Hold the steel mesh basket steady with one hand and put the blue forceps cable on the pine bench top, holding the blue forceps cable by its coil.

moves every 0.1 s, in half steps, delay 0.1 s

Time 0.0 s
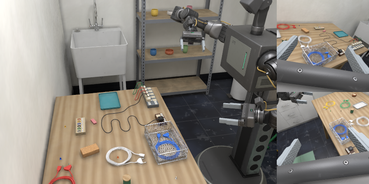C531 R577634589495544410400497504110e572615712 L590661475409516539539499592110e703686456

hold
B504500504
B514500516
B527501532
L493504495 B540502548
R490504492 B551503560
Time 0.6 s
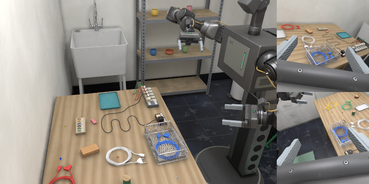C531 R571634582500543410400496498110e562615706 L592660469407516533533499594110e703686457

L497504495 B559504568
B564504574
B564504574
L501500498 B561504571
B556504566
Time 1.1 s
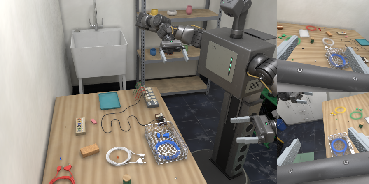C531 R547634546523544413404497473110e509615667 L595661443402516509509499600110e707686459

B547503555
B536502541
L502498504 B522501523
R506496509 L503496507 B509500509
R504496511
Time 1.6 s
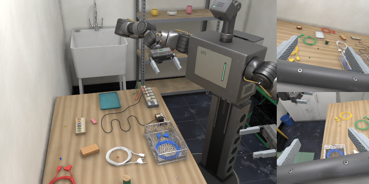C531 R537634522536544418409497458110e478615631 L600661427402516494494499600110e709686462

hold
hold
hold
L497502498
hold
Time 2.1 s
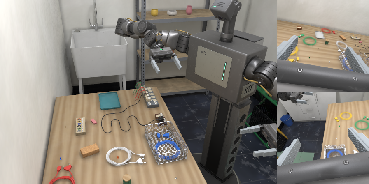C531 R538634523536544418409497459110e478615631 L601661427402516494494499600110e709686461

hold
hold
hold
R492522491504504498460e503484502 L486516505500498493460
R485544486505510496460e506478499 L473530510501498488460
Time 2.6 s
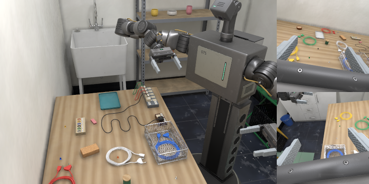C531 R538634523536544418409497459110e478615631 L601661428402516494494499600110e709686461

R479566482508516496460e500490487 L461542516500498483460
R476578479509518494460e494514475 L458548516502498481460
R470594473513520492460 L448558519501496476460
R468608469516524492468 L440568523502494471469
R470614467516526492500 L435574526500494470500
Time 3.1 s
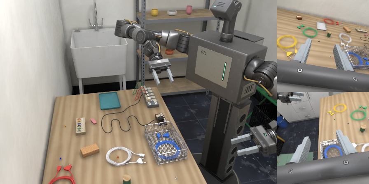C531 R533652518527549417404504471053e477615627 L591672431405531492491499600044e707683455

R474616471515526494500 L434576528501494468500
R482614474515526494500e492558441 L434574531501496468500
R487608478516526495500e496546439 L439568532503496470500e410464417
R492588484519524494500e500516430 L442562534502496471500e384494431
R494568491524524498500 L445558536502494471500e362514441
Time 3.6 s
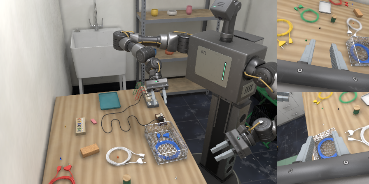C531 R528678511513558420401512492042e474628613 L575689438416554489487501599035e692675436

R498548496526522499500 L447548540500496473500e347514450
R500540497526520499500 L452540541502496474500e348502456
R500538497523518500500 L453534542502496477500e359470454
R498536499523518500500 L455530544504496478500e372432451
R500536500523518500500 L459526544506494479500e382404451
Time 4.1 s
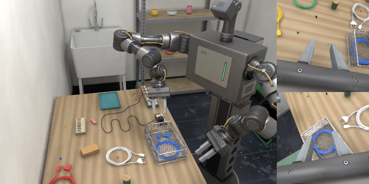C531 R527689510502572431401513511042e476622595 L563700448429569487483502599035e659676425

R500534500523518500500 L464524545507494478500e376394462
R501536498523518500500 L463522550507494478500e364392478
R504542501526520499500 L456524562508494473500e338386499
R504548501530524500500 L452522571507492470500e324384518
R504548501530524500500 L456516572507492470500e337398538
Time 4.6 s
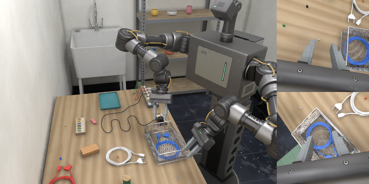C531 R528698510493584447405510528042e483615578 L553705460443581487479500598035e629653418

R506546502530524500500 L462510567506492472500e360420550
R508538503526520499500 L471506558507494478500e397434548
R509532502523516500500 L473504552506494479500
R506528502518514499500 L475504546506494482500
R504522501514512501500 L478504539504496485500e443452540
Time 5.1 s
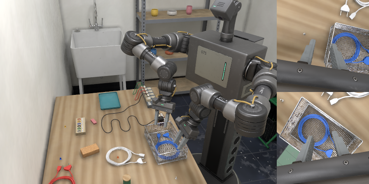C531 R529708510486594468411502545042e492613561 L545708474461591489473500596035e598634427

R503512502 L488502523503498492500
L496500509
hold
hold
R498512499 L496520502e495502504
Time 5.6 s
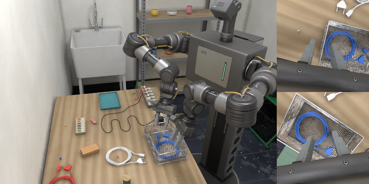C531 R529710510484595473413500549042e495614556 L543708478465593490472500596035e591628433

R496524499 L492540507e488506509
R494534501501502498500 L488558509e478506516
R494536501 L487562508500502500500e480518513
R494546501 L485562504e486528509
R494554498 L486558499e495540506
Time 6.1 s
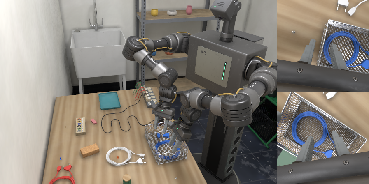C531 R528716510485595474413500549042e494619556 L540719479466593490472500596035e588629435

R494562495 L485548496e499540502
R492566494 L487540498
R493564492 L488530499
R495560494 L491524498500500500465
R496550495 L494516498
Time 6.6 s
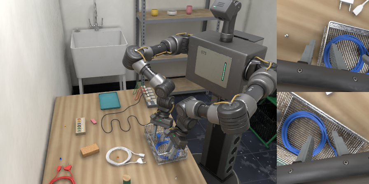C531 R527731509485595474413500550042e493631555 L537729479466593490472500596035e587638436

R496540495
R498530496
R500524497
R501518498
R500514500
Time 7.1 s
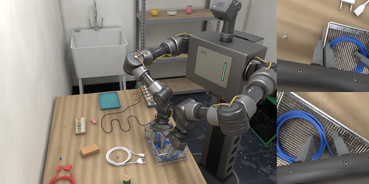C531 R526739508485595473413500550042e494640556 L537730478466593490472500596004e587640436

hold
hold
R500504500500500500460
R500504500500500500460
R500504500500500500460
R500504500500500500471
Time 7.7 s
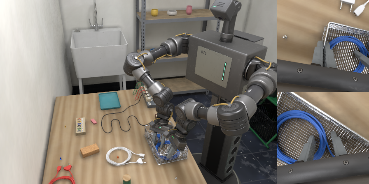C531 R526740508485595473413500550029e494641556 L537730478466593490472500596004e587640436

R499504502
hold
hold
hold
R500490500500500500507
R500474500
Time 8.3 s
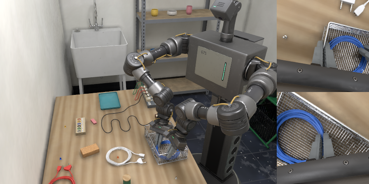C531 R526740508485595473413500550005e494641556 L537730478466593490472500596004e587640436

R502462497
R505456496500500500507
R508456496e506456489
R509456494e508454486
R511458496e508462486
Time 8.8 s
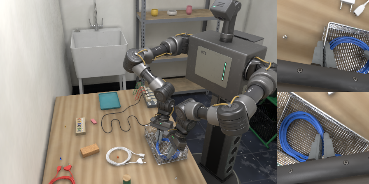C531 R527732507485595473413500550006e494634555 L537730478466593490472500596004e587640436

R510460493
R507476498
hold
R500498500
hold
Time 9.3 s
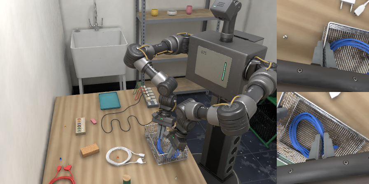C531 R529725507485595473413500549006e495628553 L537730478466593490472500596004e587640436

hold
hold
R502480504500502500500
R505458506497504500500
R506434509496508499500
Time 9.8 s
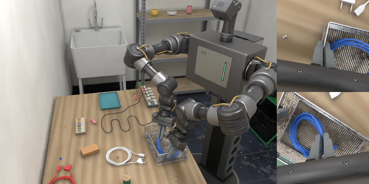C531 R529725506485595473413500550006e495627553 L537730478466593490472500596004e587639436

R509424512496508499500
R509402514494510498500
R512382517493510500500
R513366520491512498500e518380529
R514358521491514498500e528370536
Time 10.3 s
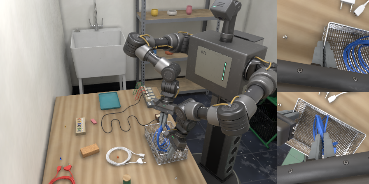C531 R531705509483594469417503556006e496611556 L537730478466593490472500596004e587639436

R514354521491514498500
R514354521491514498500
R514354521491514498500
R514352521491514498500
R514352521490514500500e541394586
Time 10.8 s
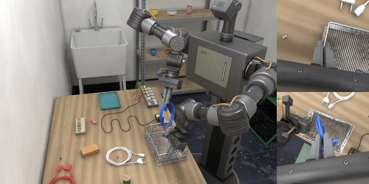C531 R534671514480591464424509564006e501583568 L537730478466593490472500596004e587639436

R514350521490514500500e543402592
R514352521491514498500e556400602
R510354523491514498500e558412606
R488362526491514498500e544434605
R458378529493516500500e518466599
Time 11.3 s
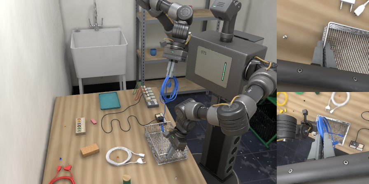C531 R537637519476588460431514571006e513559590 L537730478466593490472500596004e587639436

R413416532494518501500e491492586
R378456533498520503500e484504578
R355484534498522503500e476514569
R350492533498522503500e474518558
R352494534498524506500e482516551
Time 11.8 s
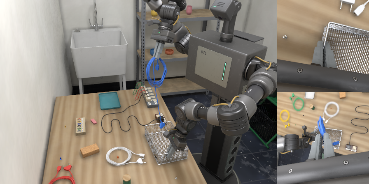C531 R517619526470587460442517580006e512556610 L537730478466593490472500596004e587639436

R354496535498524506500e483516540
R354496535498522506500e479520532
R352496537499522504500e472526524
R353500540499522504500e471528518
R352502544499524504500e472530514
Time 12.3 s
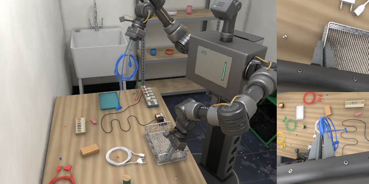C531 R486618534462585464455517588006e506561620 L537730478466593490472500596004e587639436

R354502548498524506500e473528512
R356504552498522506500e473528510
R360506557500522507500e475528506
R362510561501522506500e476528502
R365512566501524506500e476528499
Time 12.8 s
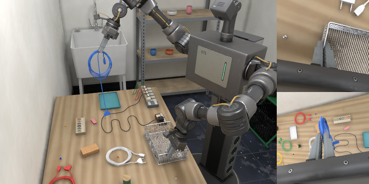C531 R449619546454584471472517595006e500568623 L537730478466593490472500596004e587639436

R366514569498524506500e471532498
R369518574498522506500
R370520580498522506500
R373524582499522504500
R382534581501522506500e465548484
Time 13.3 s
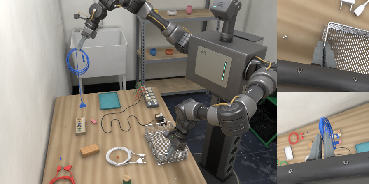C531 R418623563447582479489517598006e493576623 L537730478466593490472500596004e587639436

R394560578502520504500
R416588572503514502500
R446616562504508501500e463576530
R474632548506502499500
R493642540507500498500
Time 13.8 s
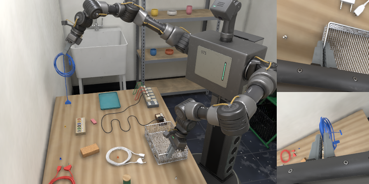C531 R396638580444582488502516599006e485589622 L537730478466593490472500596004e587639436

R499644534507500498500e476580545
R501644536508500496500e478586539
R501644536506500495500
R500644537506500495500
R501644538505500496500
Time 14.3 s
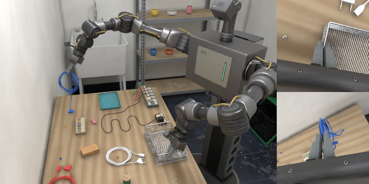C531 R395672589447584493502510599006e479608632 L537730478466593490472500596004e587640436

R503644540507498498500
R502642544507498498500
R500638547506498495500
R501634556506500495500
R501622558505500496500
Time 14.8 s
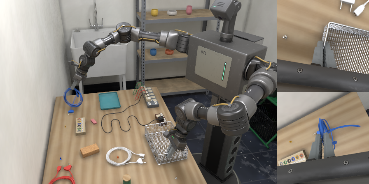C531 R395705599450586497502505600006e477625635 L537730478466593490472500596004e587640436

R501608558504500498500
R502592551504500498500
R501580538504500498500
R502564524
R501552516
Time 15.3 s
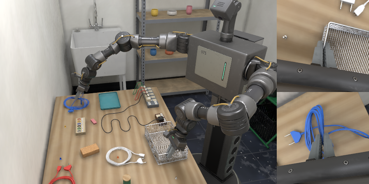C531 R395730611452588500502501600006e477639634 L537730478466593490472500596004e587640436

R500540510
R501534508
R500522503
hold
hold
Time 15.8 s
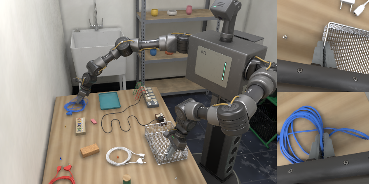C531 R395740614452588501502500600006e477646632 L537730478466593490472500596004e587640436

hold
hold
hold
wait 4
R500500500500500500529
hold
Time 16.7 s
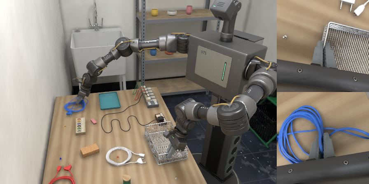C531 R395740613452588501502500600006e477646632 L537730478466593490472500596004e587639436

hold
hold
L500498500500500500531
R506488499
R513470500
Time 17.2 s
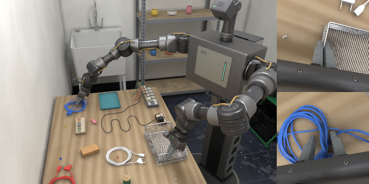C531 R395740613452588501502500600035e477646632 L537730478466593490472500596004e587639436

R520452500 L503500500
R522442501
R527432500 L506486502
R531422498 L510462503
R536416499 L516438505
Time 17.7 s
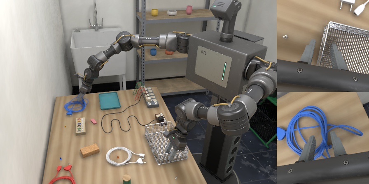C531 R399730613452588501502500600035e479638640 L537730478466593490472500596035e587639436

R537418500 L521422506
R534424501 L524408508e502416501
R530434500 L528398509e503384510
R527442500 L530398510e508380513
R526448499 L528410509e514400511
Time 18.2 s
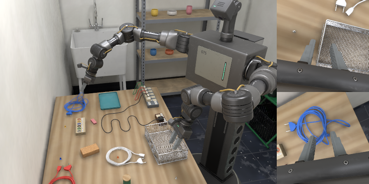C531 R407712613452588500502500600035e483628651 L542711480465593490472500596035e587622436

R518460499 L527420508
L524430505
L518450503
R500502500
L502494501
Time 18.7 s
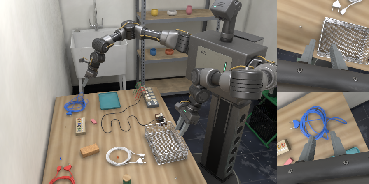C531 R410704613452588500502500600035e484625654 L548694482465593490472500596035e592604437

hold
hold
hold
hold
hold
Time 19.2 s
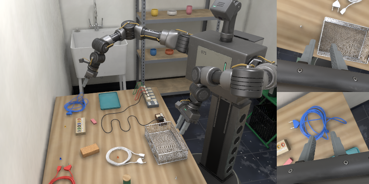C531 R410704613452588501502500600035e484625654 L548692482466593490472500596035e592603437

hold
hold
hold
hold
hold
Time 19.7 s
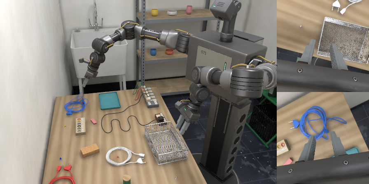C531 R410704613452588501502500600035e484625654 L548692482466593490472500596035e592603437

done
